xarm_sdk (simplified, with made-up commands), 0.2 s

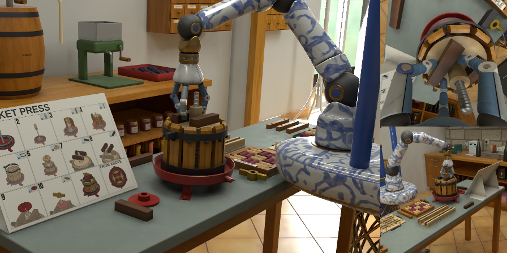R 424 290 218, 0 0 -100, -100 6 0, 50, tips 0 -24 145, 34 18 146, -33 19 146. Base. Camera -482 1504 572, 57 -78 -25, -80 -60 4
arm.set_servo_cartesian([424.1, 290.2, 217.8, 179.7, 0.2, -93.5])
arm.set_gripper_position(302)
arm.move_thumb(0.0, -23.7, 145.0)
arm.move_index(33.8, 17.8, 146.1)
arm.move_middle(-32.8, 18.7, 146.2)
base.move(0.0, 0.0, 0.0)

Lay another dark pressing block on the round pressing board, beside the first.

arm.set_servo_cartesian([422.2, 290.1, 219.6, 179.7, 0.2, -93.5])
arm.set_gripper_position(404)
arm.move_thumb(0.0, -38.7, 146.0)
arm.move_index(38.9, 21.6, 146.1)
arm.move_middle(-37.8, 21.6, 146.2)
